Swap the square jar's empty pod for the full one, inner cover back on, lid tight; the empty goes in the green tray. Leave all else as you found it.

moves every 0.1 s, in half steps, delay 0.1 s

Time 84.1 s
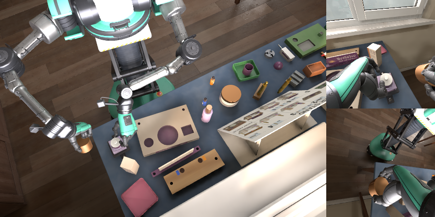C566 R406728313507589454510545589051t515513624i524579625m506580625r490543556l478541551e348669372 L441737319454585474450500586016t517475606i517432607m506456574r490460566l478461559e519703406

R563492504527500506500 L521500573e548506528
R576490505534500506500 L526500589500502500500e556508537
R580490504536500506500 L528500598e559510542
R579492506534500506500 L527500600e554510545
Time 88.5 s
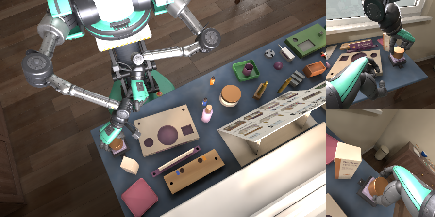C566 R438740316500600500414500449051t514513624i524578625m506580625r490543556l478541551e385666361 L451736358454585474451500587016t517475606i517432607m506456574r490460566l478461559e540706423

R498502501500562500500t501514498i499495499m500493499
R499502502500534500500t500504500i500498500m500498500e525508501
R499502502502514501500t500499500i500501500m500501500
Rt500499500i500501500
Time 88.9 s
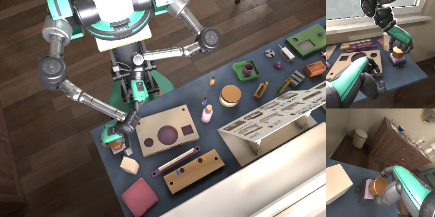C566 R437740316500600500400500493052t514512624i524578625m506580625r490543556l478541551e394671361 L451737357454585474451500587016t517475606i517432607m506456574r490460566l478461559e540706423

Rt500498500i500502500m500502500
Rt500498500i500502500m500502500
Rt500494500i500507500m500506500r500499502l500499502
Rt501496500i499506500m500505500r500499504
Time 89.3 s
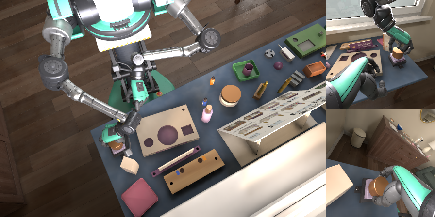C566 R437740316499600501400500494057t514510624i525581625m506583626r490543556l478541551e394671361 L451737357454585474451500587016t517475606i517432607m506456574r490460566l478461559e540706423

Rt501498500m500503500l500498505
Rr500498507l500499503
R500500500498494499500t500498500i500503500m500502500
R500500500500470500500r500499505l501500502
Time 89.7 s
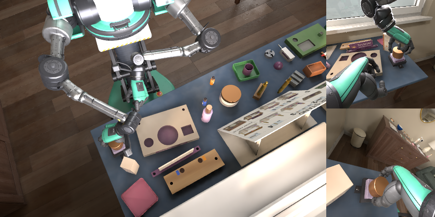C566 R437740316500600501400500494065t515506624i524587625m506587626r491540563l478539556e394671361 L451737357454585474451500587016t517475606i517432607m506456574r490460566l478461559e540706423

R500500500500440500500t500498500
R500498500500414500500e444468500
R499500502501398498500l500500502
R499500502502390499500
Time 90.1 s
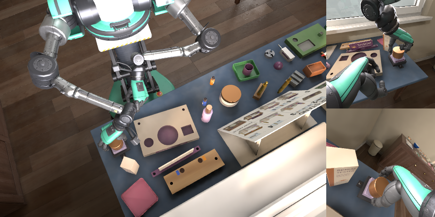C566 R438740316499600500415500448070t515504624i524589625m506589625r491540566l479539558e387667361 L451737357454585474451500587016t517475606i517432607m506456574r490460566l478461559e541706423

R499500504502388501500e406478517
R499500502501388498500l500500501
R499500502501386498500e402490530
R498500501501386498500
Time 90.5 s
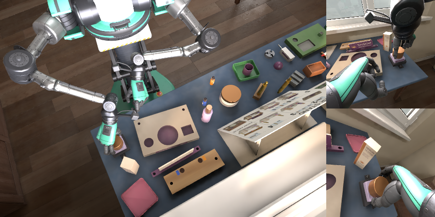C566 R438740316499600501480501402070t515504624i524589625m506589625r491540566l479539559e368663364 L451737357454585474451500587016t517475606i517432607m506456574r490460566l478461559e541706423

R499498502501390498500e426498533
R498500501501404496500
R498498499501418496500e467488520
R497500497501424498500
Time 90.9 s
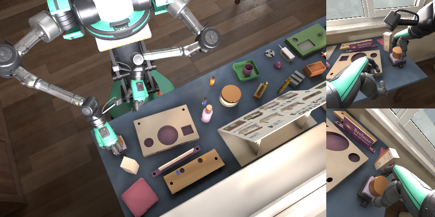C566 R437740317499600501553501415070t515504624i524589625m506589625r491540566l479539560e353662370 L451737357454585474451500587016t517475606i517432607m506456574r490460566l478461559e540706423

R499496496501428498500
R499498496501432498500e487540501
R501498498501434498500e490560497
R498502499502428499500e502574492
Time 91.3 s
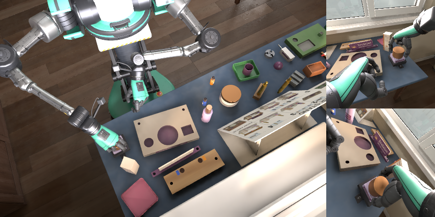C566 R437740317499600500588501453070t515504624i524589625m506589625r491540566l479539560e350664372 L451737358454585474451500587016t517475606i517432607m506456574r490460566l478461559e540706423

R501498498502416499500e520576487
R500500500502406499500
R500500500501396498500
R501498498501390498500
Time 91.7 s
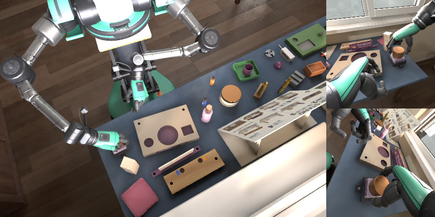C566 R437740317499600500599501513070t515504624i524589625m506589625r491540566l479539560e354679369 L451737357455585474451500587016t517475606i517432607m506456574r490460566l478461559e540706423

R500498500501386498500
R500498500500386500500t500501500i500499500m500499500
R500498500499390502500t500506500i500497500m500497499r500500499l500500499e641492480
R502496501499400504500t500501500i500499500m500499500r499500500l501500500
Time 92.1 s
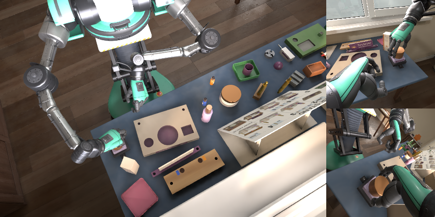C566 R437740317501600500566499575070t515504624i524589625m506589625r491540566l479539560e376683362 L451737357455585474451500587016t517475606i517432607m506456574r490460566l478461559e540706423

R501494498499420504500
R500496500499442504500t500498500r500500501l500500501
R498496499499468504500
hold
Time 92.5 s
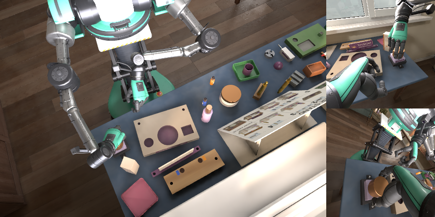C566 R437740317501600501510498600067t515506624i524588625m506588625r490540566l479539560e398682362 L452737357454585474451500587016t517475606i517432607m506456574r490460566l478461559e540706423

hold
Rt500504500i500496500m500496500
Rt500509500i500491500m500490500
Rt500505500i500498500m500497500r500500499l500500499
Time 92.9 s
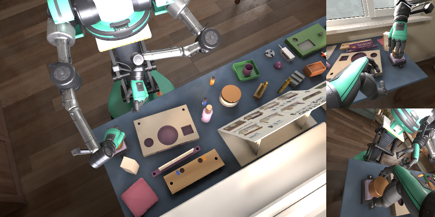C566 R437740317500600501508499600063t515507624i524586625m506586625r490540566l479539560e401681362 L451737357454585474451500587016t517475606i517432607m506456574r490460566l478461559e540706423

Rt500499500i500499500m500499500
Rt500499500i500496500m500499500
Rt501511499i499493500m500493499
Rt502525496i499488498m500487497r500500497l501500498
Rt503534492i498484497m499484495
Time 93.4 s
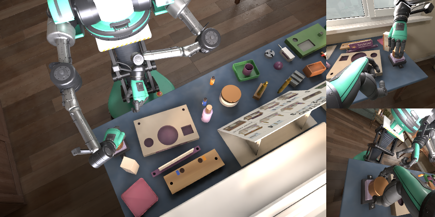C566 R437740317500600501508499600053t515512624i524580626m506581625r490540565l478539559e401681362 L451737357454585474451500587016t517475606i517432607m506456574r490460566l478461559e540706423

R500500500500508500500t502530494i499486498m499486496r500500497l501501497
R500500500498534499500t502528495i499485498m500485497r500500497
R500500500498562499500t501523496i499488499m500487498l500500498
R498502499500588500500t501520497i499490499m500489498r500500497l500500498e387500496
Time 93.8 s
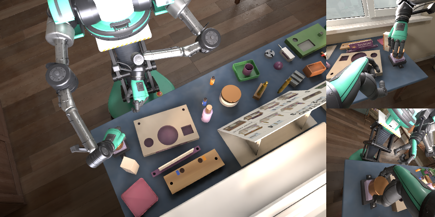C566 R437740317499600500524500597051t515513624i524579625m506580625r490540561l479540556e397681362 L452737358454585474451500587016t517475606i517432607m506456574r490460566l478461559e540706423

R498502499500604500500t501516498i499492499m500491498r500500497l500500498
R498502499500612500500t500513499i499493500m500492499l500501498
R498504499499616498500t500511499i499494500m500493499r500501498l500501498e366498530
R499504498499616498500l500501498
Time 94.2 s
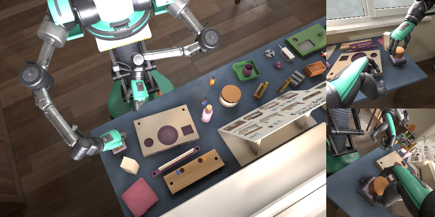C566 R437740317498600500577501564052t515513624i524580625m506580625r491540559l479540553e371682363 L451737358454585474451500587016t517475606i517432607m506456574r490460566l478461559e541706423

R498504499498612499500t501512499i499493499r499501498
R498504499500602500500t501513499m500492499r499501499l500501499e427474535
R497504497498592499500t501514499i498492499
R496506499498586499500t501515498r500502499
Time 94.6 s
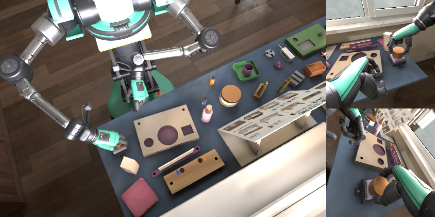C566 R437740317499600501598501481052t515513625i524580625m506580625r490541557l478542551e351678370 L451736358454585474451500587016t517475606i517432607m506456574r490460566l478461559e541706423

R496506499499582502500 L500500500
R496506499499580502500t500515498m500491498
R496506499499582502500
R496504499499588502500
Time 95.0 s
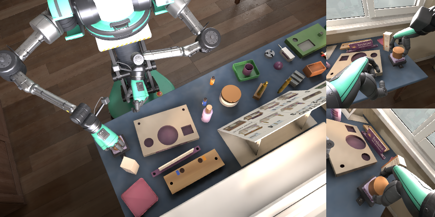C566 R438740317500600501576501435052t515513624i524580625m506580625r490543556l478542551e347674373 L451737358454585474451500587016t517475606i517432607m506456574r490460566l478461559e541706423

R498504499499594502500
R498504499499602504500
R498504499499610504500
R498504499499616504500e590506462
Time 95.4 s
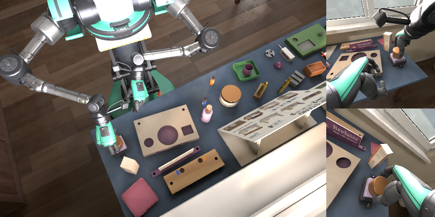C566 R438740317501600501510501400052t515513624i524580625m506580625r490543556l478542551e353674369 L451737357454585474451500587016t517475606i517432607m506456574r490460566l478461559e541706423

R498504499499616504500
R498502499499616504500
R498502499499614504500e601520481
R499502502501610502500e598504487
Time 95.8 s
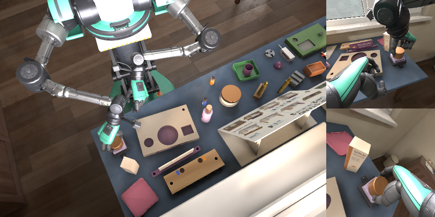C566 R437740316501600500432501426052t515512624i524579625m506580625r490543556l478542551e372677363 L452737357454585474451500587016t517475606i517432607m506456574r490460566l478461559e540706423

R499502502501602502500e590484493
R499500502501584502500e573476498
R501500502499560502500t500512499i499494499m500494499e554480501
R501500502499532502500t500503500i500498500m500498500
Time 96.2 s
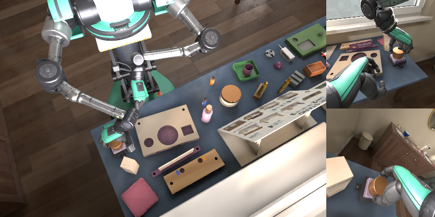C566 R437741316500600501401500485052t515512624i524579625m506580625r490543556l478542551e389675361 L451736357454585474451500587016t517475606i517432607m506456574r490460566l478461559e540706423

Rt500499500i500501500m500501500
Rt500498500i500501500m500501500
R500500500500500500500t500498500i500502500m500502500
Rt500498500i500502500m500502500
Rt500496500i500506500m500505500r500499502l500499501
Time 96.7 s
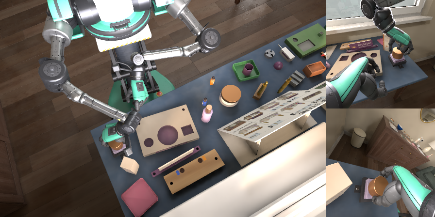C566 R437741317499600500400500494057t515510624i524582625m507582625r490543556l478542551e393674361 L451737357454585474451500587016t517475606i517432607m506456574r490460566l478461559e541706423

Ri500505500r500498504l500498503
Rt500498500r500499503l501498505
Rr500499506l500499503
Rl500500502
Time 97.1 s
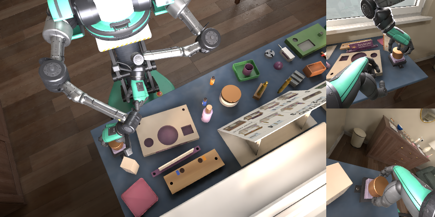C566 R437741317499600500400500494065t515507624i524587625m507587625r490541560l478540555e393674361 L451737357454585474451500587016t517475606i517432607m506456574r490460566l478461559e541706423

Rr500499505l500500502
Rr500500502
Rr500500502
Rl500500502
R500498500500494500500t500498500i499502500m500503500
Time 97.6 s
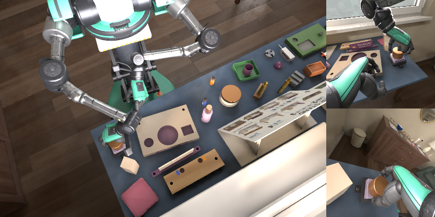C566 R437741317499600500400499494065t515506624i524587625m507587625r490540565l478540557e393674361 L451737357454585474451500587016t517475606i517432607m506456574r490460566l478461559e541706423

R500500500500470500500l501500501e483470501
R498500499500442500500i500502500
R498498501501416498500l501499501e439464501
R498500501502398499500
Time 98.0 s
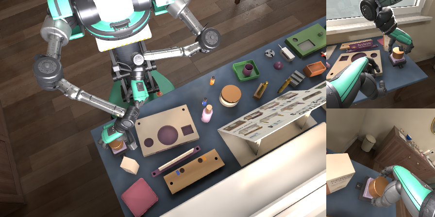C566 R438741316499600500406500465069t515505624i524589625m507589625r490540566l479540559e390670361 L452737357454585474451500587016t517475606i517432607m506456574r490460566l478461559e541706423

R498500501502390501500
R500502500500388500500
R500500500501386498500e402488524
R499500502501386498500
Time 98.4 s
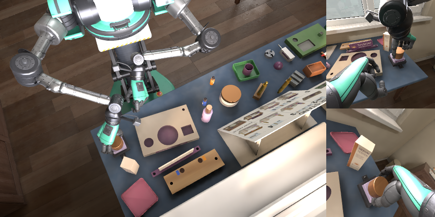C566 R437741316499600501451500413069t515505624i524589625m507589625r490540566l479539560e372666363 L451737357454585474451500587016t517475606i517432607m506456574r490460566l478461559e541706423

R499498502501386498500e407496535
R500498500501390496500
R501498498501402496500
R499498498501414498500e465498519
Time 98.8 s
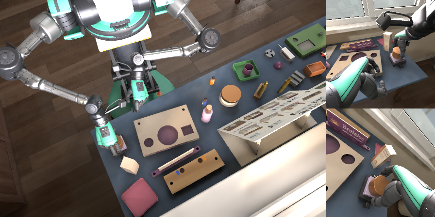C566 R437741317499600501540501408069t515505624i524589625m507589625r490540566l479539560e354665369 L451737357454585474451500587016t517475606i517432607m506456574r490460566l478461559e541706423

R499500498501422498500
R499498498501428498500
R499498498501432498500
R501498498503430497500e501542496
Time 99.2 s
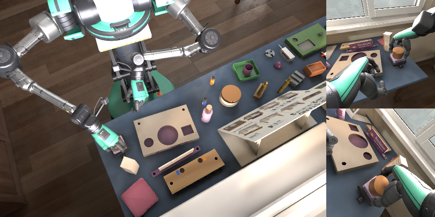C566 R437741317499600500583501444069t515505624i524589625m507589625r490540566l479539560e349665372 L452737357454585474451500587016t517475606i517432607m506456574r490460566l478461559e541706423

R501500498502422499500e511566491
R501498498501414498500e525574486
R500500500501406498500
R500498500502396499500
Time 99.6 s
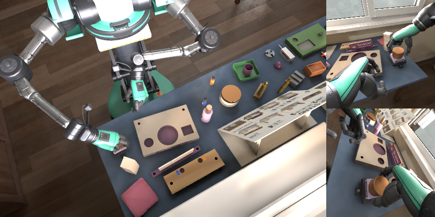C566 R437741317499600500599501490069t515505624i524589625m507589625r490540566l479539560e351677370 L451737358454585474451500587016t517475606i517432607m506456574r490460566l478461559e540706423

R500498500501388498500
R502500501500384500500
R500498500500386500500t500502500i500499500m500499500
R500498500499392502500t500507500i500497500m500497500r500500499l500500498e641490480
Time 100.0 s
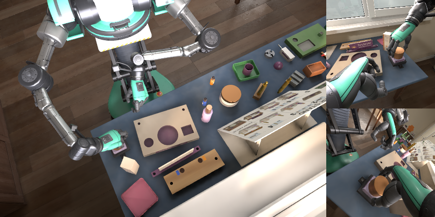C566 R437741317501600500570499571069t515505624i524589625m507589625r490540566l479539560e370683363 L451737357455585474451500587016t517475606i517432607m506456574r490460566l478461559e540706423

R500496500499404502500t500502500i500499500m500499500r500499500l500500499
R501494498499422504500t500499500r500500501l500500501
R500496500499448504500r500500501l500500501
R498496499499474504500
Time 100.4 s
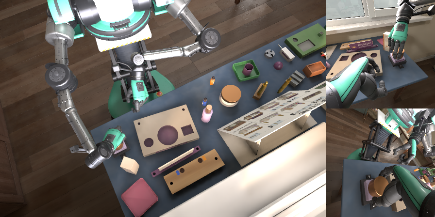C566 R437741317502600501514498599066t515507624i524588625m507588625r490540566l479539560e396682362 L452737357454585474451500587016t517475606i517432607m506456574r490460566l478461559e540706423

hold
hold
Rt500505500i500495500m500495500
Rt500510500i500489500m500489500
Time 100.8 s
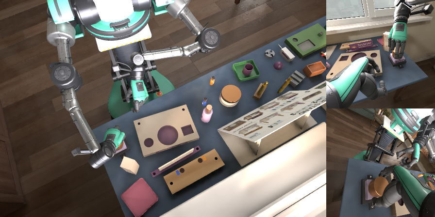C566 R437741317500600501508499600067t515506624i524588625m507588625r490540566l479539560e401682363 L451737357454585474451500587016t517475606i517432607m506456574r490460566l478461559e541706423

Rt500512500i500488500m500488500
Rt500503500i500499500m500499500
Rt501514499i499496500m500496499r500500498l500500498
Rt502527495i498490499m499490497r500500497l501500497
Rt503534492i498484498m499484496r500500497
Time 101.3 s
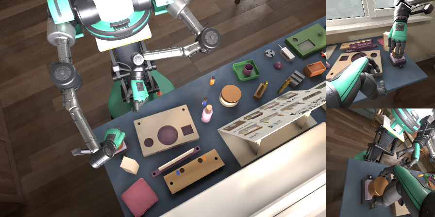C566 R437741317500600501508499600054t515512625i524581626m507582625r490540566l479539559e401681363 L451737357454585474451500587016t517475606i517432607m506456574r490460566l478461559e541706423

Rr500500497l501501497
Rt503535491i499481496m500481495r500500497
Rr500500497l500500498
Rt502534491r500500497l500500498
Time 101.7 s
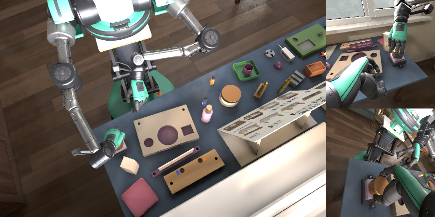C566 R437741317500600501508499600051t515515624i524580626m506581625r490540562l479540556e401681363 L451737357454585474451500587016t517475606i517432607m506456574r490460566l478461559e541706423

Rt502533491i498483497m500483495l500500498
Rt501531492i498484497m500484496r500501497l500501498
R500500500500510500500t501529494i498485498m500485497l500501498
R500500500500532500500i498486498
R500500500500558500500t502528494m499486497r499501499l500501499
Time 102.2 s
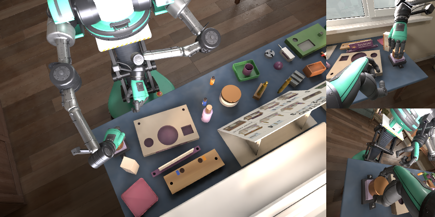C566 R437741317500600501510499599051t514514624i524579625m507580625r490541558l479540552e400682362 L452737357454585474451500587016t517475606i517432607m506456574r490460566l478461559e541706423

R500502500500582500500t502527494r499501499l500501499e389502495
R500502500500594500500i499487498
R500502500500598500500i499486498r500501499
R500502500498598499500t502528494e383500524
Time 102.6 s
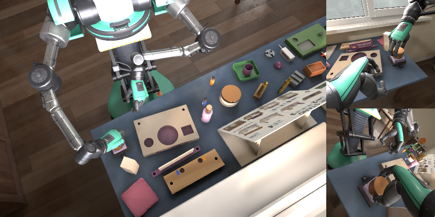C566 R437741317499600501566500575051t514514624i524579625m506581625r490542557l478542551e380682362 L451737358454585474451500587016t517475606i517432607m506456574r490460566l478461559e541706423

R500502500498596499500
R498504499498596499500
R498504499500596500500e420480533
R498504499500594500500
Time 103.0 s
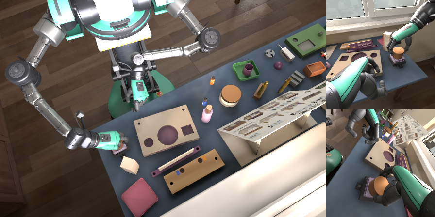C566 R437741317499600500599501514051t514514624i525579625m506581625r490542556l478542551e358682367 L451737358454585474451500587016t517475606i517432607m506456574r490460566l478461559e541706423

R498504499499588502500
R498506499498582501500
R498506499499578502500
R498506499499576502500
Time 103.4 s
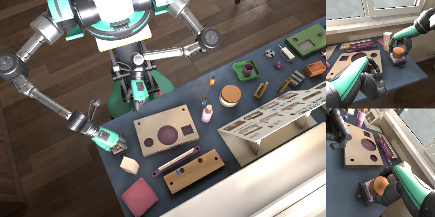C566 R437740317500600500588500453051t514514624i525579625m506581625r490542556l478542551e347676372 L452736358454585474451500587016t517475606i517432607m506456574r490460566l478461559e541706423

R498506499499576502500
R498504499499576502500
R498504499499566502500t504528494i498486498r500501499
R499504498499552502500
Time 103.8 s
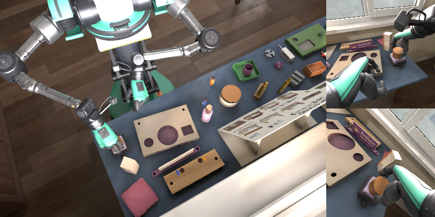C566 R438740317501600500552500415051t514514624i524579625m506581625r490542556l478542551e347674372 L452737357454585474451500587016t517475606i517432607m506456574r490460566l478461559e541706423

R498504499501544504500
R498504499501540504500
R500504500501538502500
R500504500499538502500
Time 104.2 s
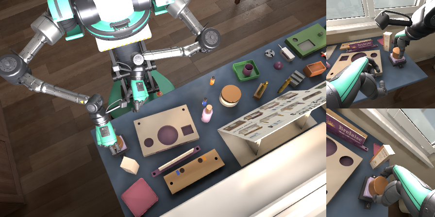C566 R438741317501600500526500404051t515514624i524579625m506580625r490543556l478542551e351675370 L451737357454585474451500587016t517475606i517432607m506456574r490460566l478461559e540706423

R498504499499538502500e532498484
R498504499501540502500
R498504499501540502500
R498504499501538502500
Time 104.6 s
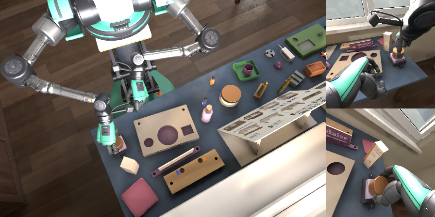C566 R438741317501600500495500400051t514514624i524579625m506580625r490543556l478542551e357675367 L452737358454585474451500587016t517475606i517432607m506456574r490460566l478461559e541706423

R498504499501538502500
R498504499501540502500
R498504499501540502500
R498504499501540502500e539500488
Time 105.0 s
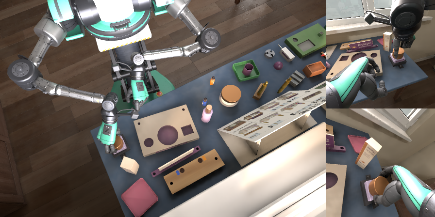C566 R438741317501600500469500405051t512514624i525579625m507581625r490543556l478542551e363677365 L452737357454585474451500587016t517475606i517432607m506456574r490460566l478461559e541706423

R498504501501534502500
R498502501501526502500t509528494
R498502501502518501500
R496502501502516501500
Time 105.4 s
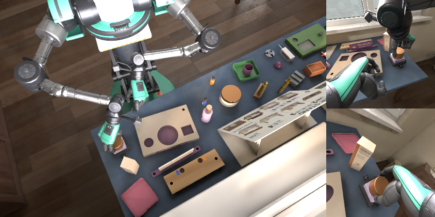C566 R438741317500600500451500413051t511514624i525579625m507581625r490543556l478542551e370677363 L452737357454585474451500587016t517475606i517432607m506456574r490460566l478461559e541706423

R498502501502514501500t510527495i497487498
R500500500500500500500
hold
Rt512527494m499485496
